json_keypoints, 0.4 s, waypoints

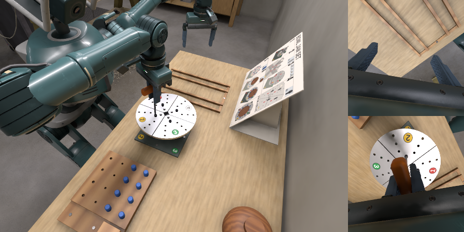R 370 -32 198, 0 0 -100, -89 45 0, 17. L 380 349 203, 0 1 -100, -84 -54 -1, 106. Base. Camera 592 -429 617, -24 62 -75, 91 41 5
{"right": {"points": [370.0, -32.0, 317.6, 386.6, -40.0, 197.6, 353.4, -23.3, 197.6]}, "left": {"points": [380.1, 347.9, 323.0, 327.1, 315.0, 202.6, 433.6, 382.8, 203.5]}, "base": [0.0, 0.0, 0.000]}

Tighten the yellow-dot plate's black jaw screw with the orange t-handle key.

{"right": {"points": [370.3, -31.7, 317.0, 380.0, -26.8, 197.0, 361.7, -35.0, 196.9]}, "left": {"points": [380.0, 347.4, 323.2, 327.1, 314.5, 202.8, 433.6, 382.3, 203.6]}, "base": [-0.1, 0.0, 0.000]}
